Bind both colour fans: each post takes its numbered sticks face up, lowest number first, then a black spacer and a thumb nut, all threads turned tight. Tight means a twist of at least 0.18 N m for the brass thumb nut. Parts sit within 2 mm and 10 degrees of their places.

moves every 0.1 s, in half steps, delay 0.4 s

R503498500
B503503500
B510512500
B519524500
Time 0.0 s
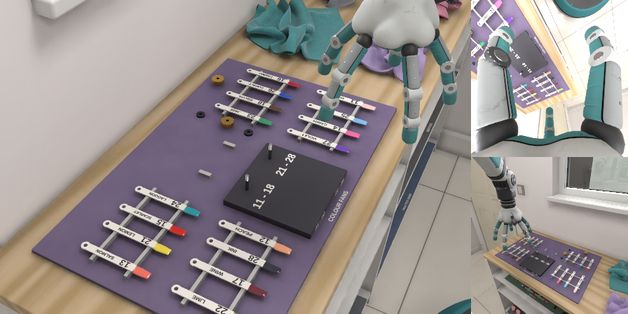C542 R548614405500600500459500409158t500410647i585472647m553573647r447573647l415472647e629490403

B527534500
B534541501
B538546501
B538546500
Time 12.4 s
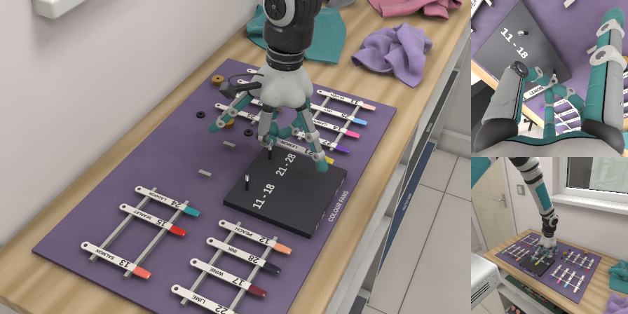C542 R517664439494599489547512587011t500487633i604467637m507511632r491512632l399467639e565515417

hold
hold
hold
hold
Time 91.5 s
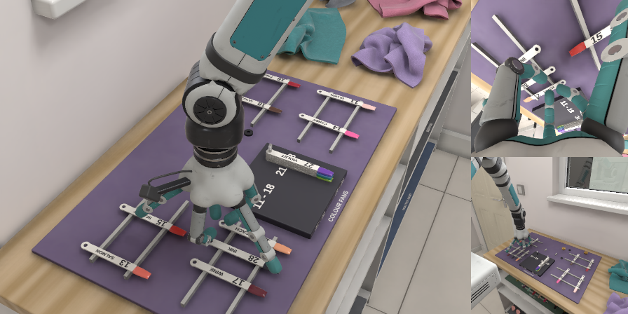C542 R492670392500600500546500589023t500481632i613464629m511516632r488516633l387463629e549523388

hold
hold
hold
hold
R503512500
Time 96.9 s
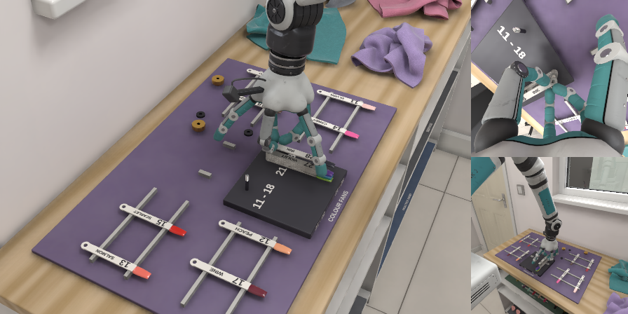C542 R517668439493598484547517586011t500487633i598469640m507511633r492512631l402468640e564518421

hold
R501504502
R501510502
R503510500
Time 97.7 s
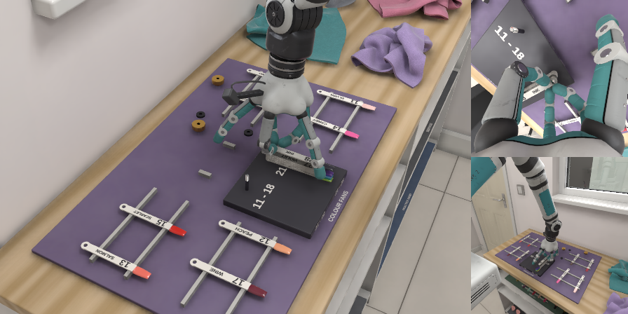C542 R517670439493598484547517586011t500487633i598469640m507511633r492512632l403468641e563519421

hold
Rt500503498r500498499
R503498500t500501500m501500500r500499500
Rt500499500m500501500r500501500
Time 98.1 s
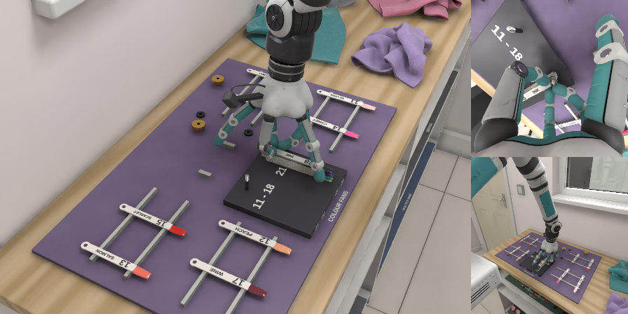C542 R517671439493598484547517586011t500487633i598469640m507511633r492512632l403468641e563520422

Rr499501500
Rt500498500m501501500
Rt500496500i506498496m502503500r497503501l494498496
Rt500494500i509497493m504504500r497504501l490497493
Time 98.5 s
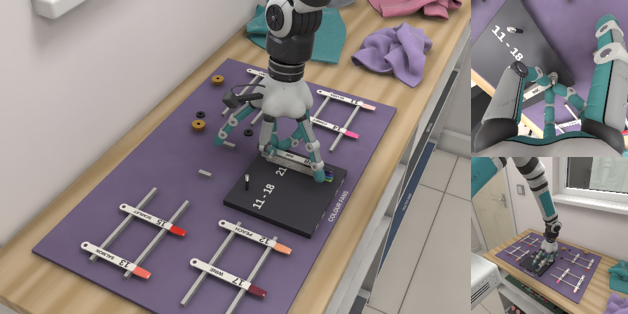C542 R517671439493598484547517586011t500487633i598469640m508511633r492512632l403468641e563520422

Ri511496492l489497492
Ri509497493r499501500l491497493
Ri507498495l493498495
hold
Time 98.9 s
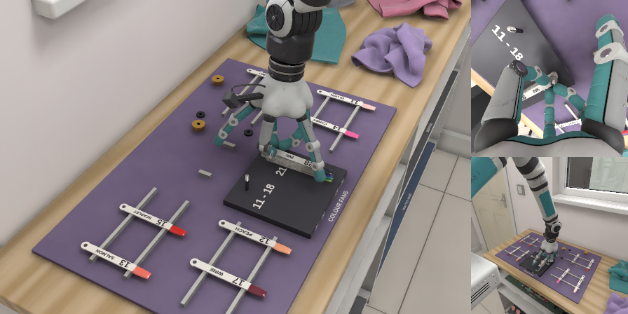C542 R517671439493598484547517586015t500485633i599468640m508512633r491513632l402468640e563520422

Ri502499498l498499498
hold
Rl498499498
Ri503499497l497499497
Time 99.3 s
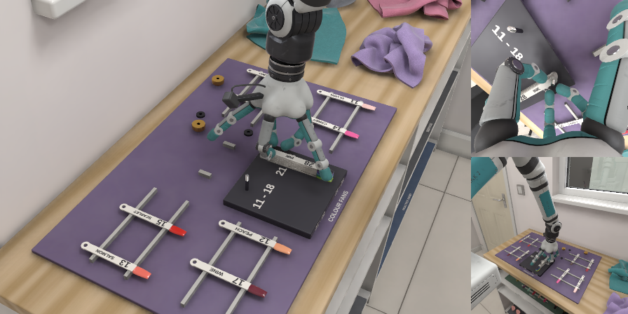C542 R517671439493598484547517586023t500480633i611464631m511516633r488516632l390464631e563520422

R503496500
R503480500502500499500
R502466503504500499500i502499498
R512462518506500498500
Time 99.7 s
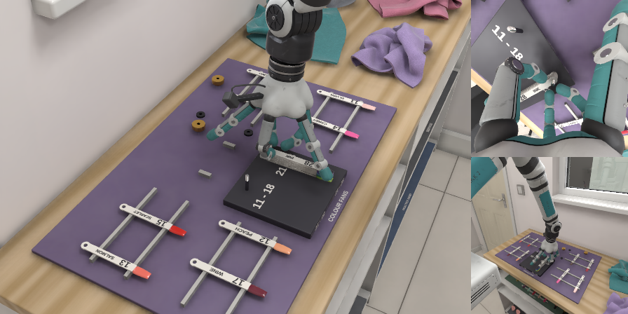C542 R517671439493598484547517586023t500480633i610464632m511516633r488516632l390464631e563520422

R524470540506500498500
R537482565505500496500
R546490581505500496500
R553496588506500498500
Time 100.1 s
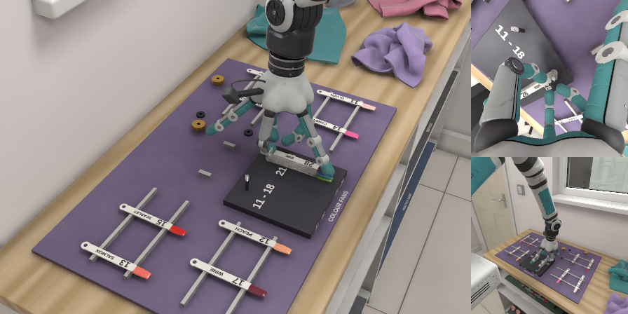C542 R517668440493599486547516587023t500480633i612464630m511516633r488516632l388463630e564517420

R551498590506500498500
R551498590506500498500
R553498588507500497500
R553498588507500497500
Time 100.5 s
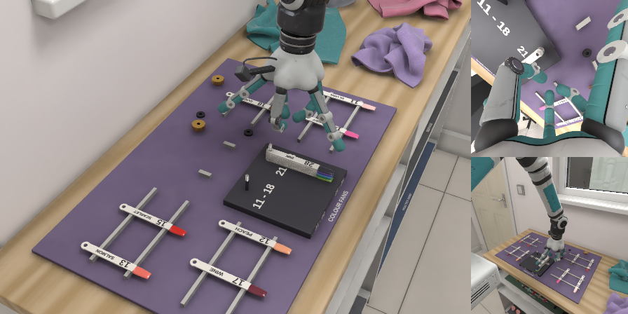C542 R524663452495599489548512587023t500480633i613463629m511516633r488516632l388463630e570515424

R551502587505500496500
R548512582505500496500
R542524572507500497500
R527534547507500497500
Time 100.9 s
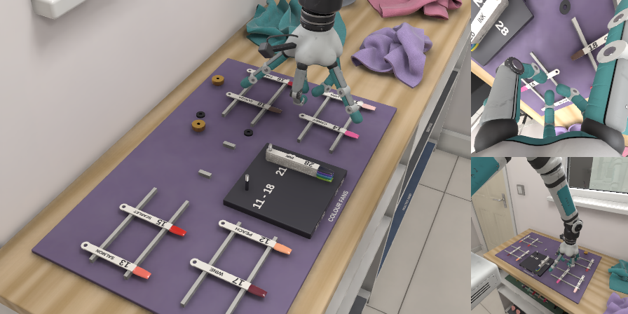C542 R536663474497600494548507588023t500480633i613463629m511516633r488516632l388463630e577517435

R514536524507500497500
R506532508
R503522500
hold
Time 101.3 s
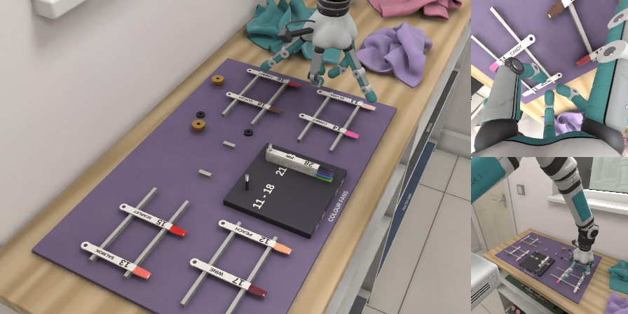C542 R545666489499600497548503588023t500480633i613463629m511516633r488516632l388463630e581522441

R500502497
hold
hold
R502498499
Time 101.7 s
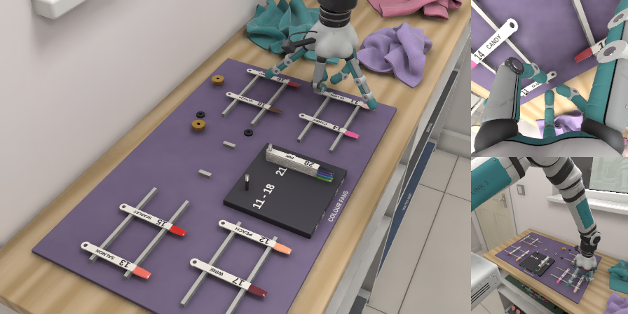C542 R547673493500600500548500588023t500480633i613463629m511516633r488516632l388463630e579527444

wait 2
R502512499
R502524499
R502526499
R500516500
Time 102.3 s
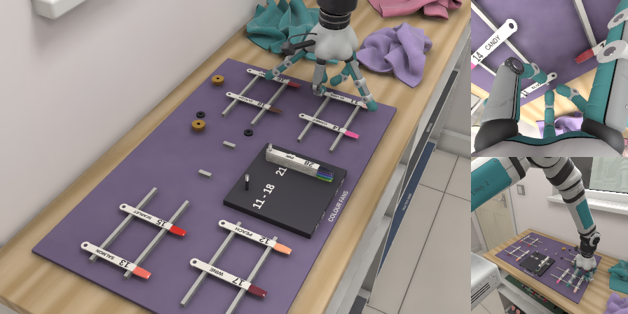C542 R547674493500600500548500588023t500480633i613463629m511516633r488516632l388463630e579527444

hold
R502502499r500501502
hold
hold
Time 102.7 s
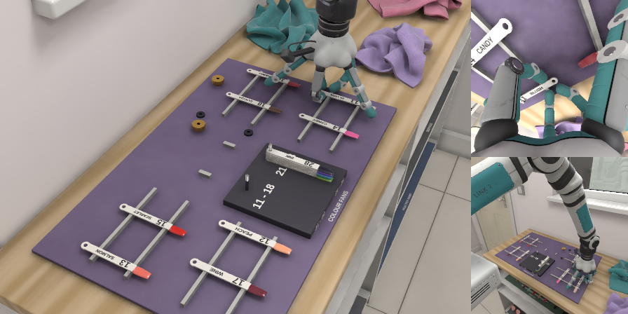C542 R547678493501600500548500588023t500480633i613463629m511516633r489516632l389463630e578530446

Rt500504500m498497500r501500502l499500499
Rt500505500m497496500r502498502
Rt500505500m497496500
Rt500505500m497496500r502498502
Rt500505500m497496500r502498502
Rt500501499m497495499r503497501
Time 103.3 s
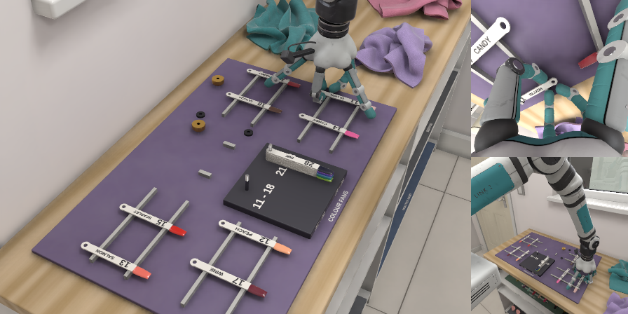C542 R547678493501600500548500588020t500482633i613463629m511515633r489514631l389464631e578531446

Rt500502498i499500501m499498498r501500500
Rt500503497i497501503m499498497r501499499l501500501
R499500496i495502505l503501503
R500494497i494502505l504501503
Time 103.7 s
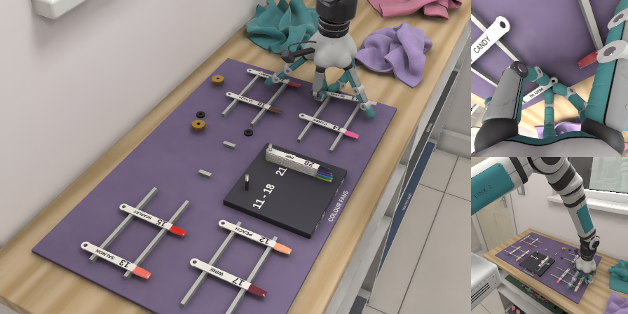C542 R547678493501600500548499588012t500487634i613463629m508511634r490512632l390464631e578531446

R502476496498500501500i495502505l504501503
R501450494
R492434481497500502500i495502503l505502504
R479436461497500502500
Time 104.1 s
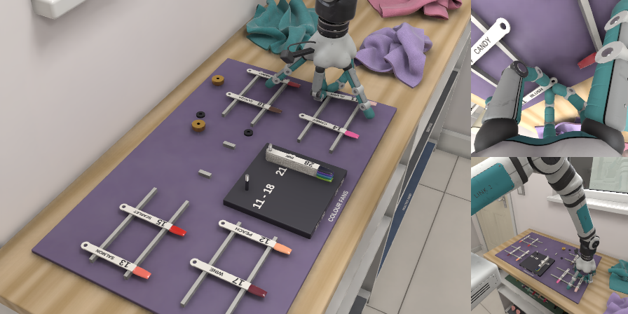C542 R546678493501600500548500588012t500487633i610464632m507511633r491513631l391465633e578531446

R466452438497500502500i496501503r500498499l504502503
R455474418496500501500i495501503
R451490406496500501500
R448498403i497501502l502500501
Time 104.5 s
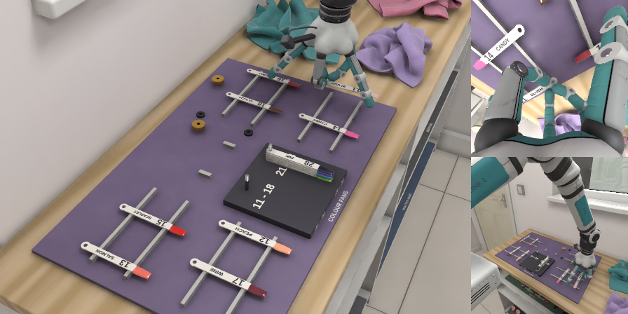C542 R545668490499600499548502588011t500487633i603467637m507511633r491513632l396466637e580524443

R450498402497500502500
R449498405495500504500
R449498405m500498499l502501501
R449500405496500501500
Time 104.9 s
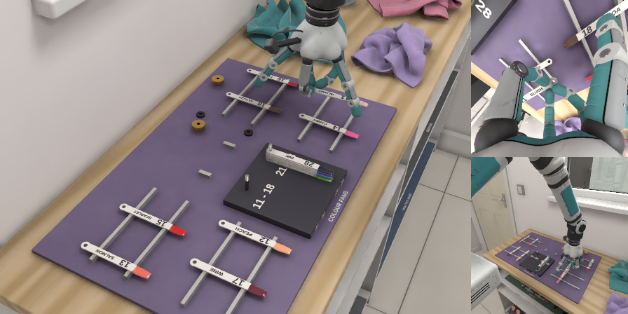C542 R535663473498600497548504588011t500487633i598468640m507511633r491513632l399468639e576517433

R449498405494500502500
R449498405495500504500
R449498408
R452498411497500502500
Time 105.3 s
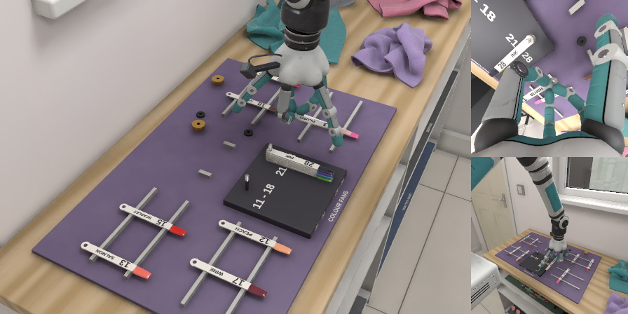C542 R524663452497600495548506588011t500487633i598468641m507511633r491513632l402468640e570514424

R459500423494500502500
R470502440t500502499m501498499r500497498
R480504462497500502500
R489508480
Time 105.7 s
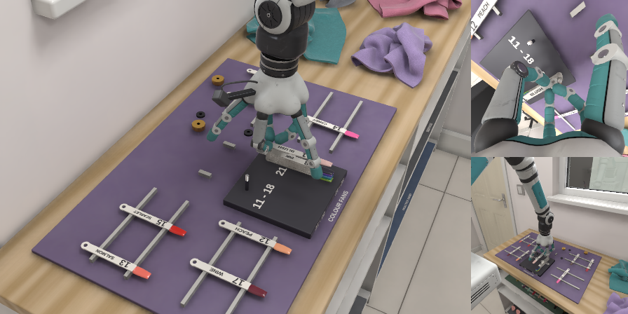C542 R513663432496600493548508588011t500487633i598468641m507511633r491513632l403468641e564514413

R497508493
R500504497498500501500
hold
hold
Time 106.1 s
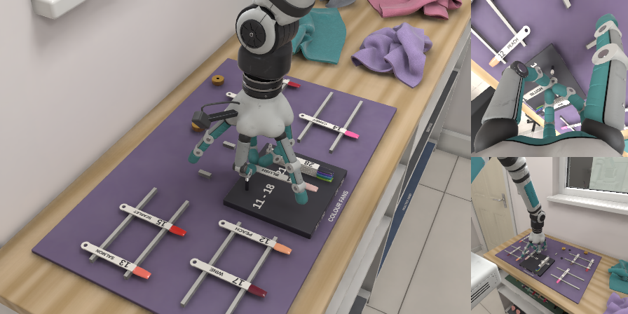C542 R507664420495599490548511587011t500487633i598468641m507511632r491512631l403468641e560515407

hold
hold
R505502503487500506500
R505506503478502510500
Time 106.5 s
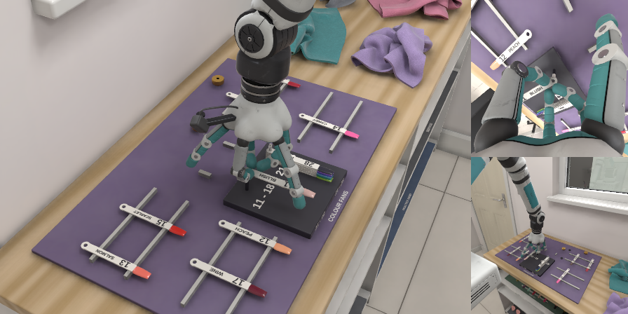C542 R507665419495599490548512587011t500487633i598468641m508510632r491512631l403468641e559516406

R502506506482502509500t500504497m500499500
R501504502
R503504500
R503506500
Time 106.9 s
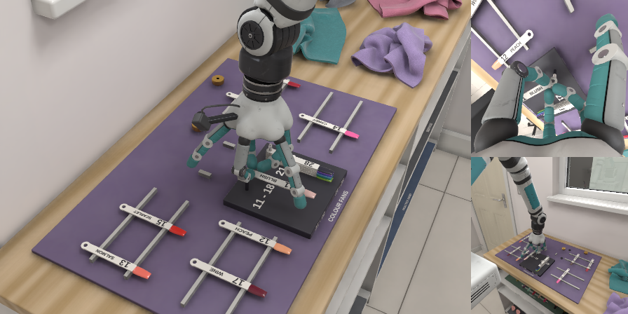C542 R507666419492598484547518586011t500487633i598468641m508510632r491512631l403468641e559516408

R503508500
R503506500
R501502502
R501500502
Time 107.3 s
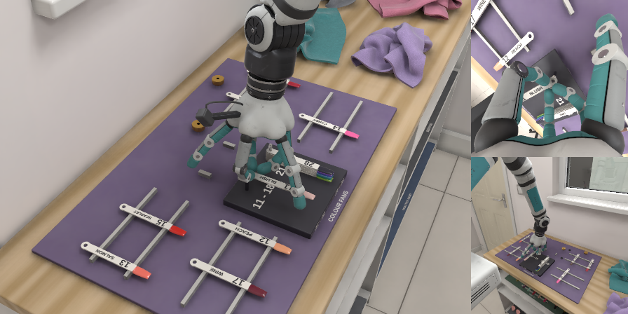C542 R507667419490597479547524585011t500487633i598468641m507511632r491512631l403468641e559518411

hold
hold
R503508500
R503516500
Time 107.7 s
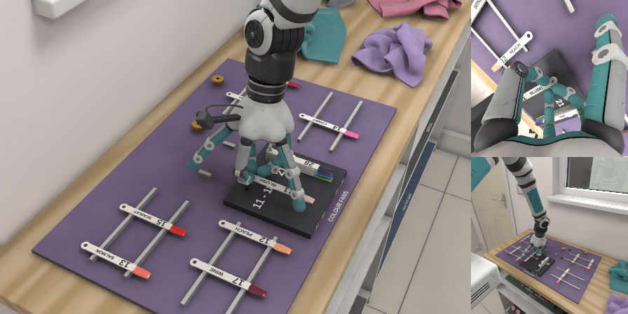C542 R507669420490597479547524585011t500487633i598468641m507510632r491512631l403468641e558519412

R503524500m501499501r499498500
R503524500
R503518500
R503510500
hold
